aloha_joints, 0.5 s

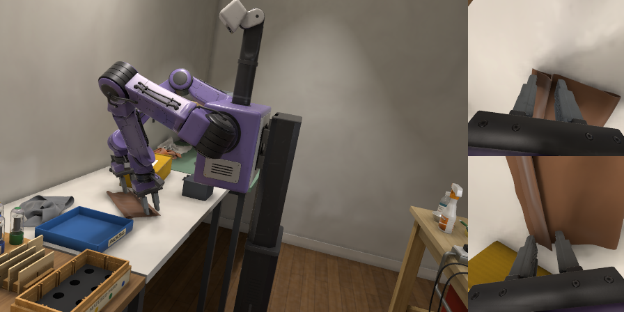R joints 116 2 23 89 -24 -62 104, 472 -158 25, -20 -21 -96, 66 69 -30, 30. L joints 114 6 42 115 -51 -33 41, 312 -9 25, -20 -21 -96, 66 69 -30, 30. Torso joints 765. Base. Camera -146 1205 554, 15 -96 -22, -97 -19 17
[1.984, 0.102, 0.730, 2.008, -0.899, -0.577, 0.723, 0.32, 2.019, 0.036, 0.408, 1.545, -0.419, -1.085, 1.813, 0.32, 0.765, 0.000, 0.000, 0.000]

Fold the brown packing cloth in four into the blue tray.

[2.002, 0.079, 0.725, 2.012, -0.908, -0.567, 0.747, 0.32, 2.037, 0.046, 0.405, 1.575, -0.439, -1.049, 1.810, 0.32, 0.765, 0.000, 0.000, 0.000]
